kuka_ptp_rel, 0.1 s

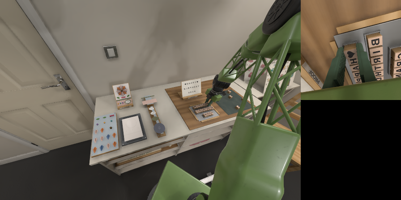R joints -9 38 116 0 26 -129, 752 114 28, 0 0 -100, -67 -75 0, 23. Torso joints 565. Base. Camera 8 236 687, 59 36 -73, 52 -85 0

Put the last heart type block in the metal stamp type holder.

PTP_REL {A1 -0.01, A2 0.11, A3 0.01, A4 0.00, A5 -0.13, A6 0.01}
GRIP(0.0)
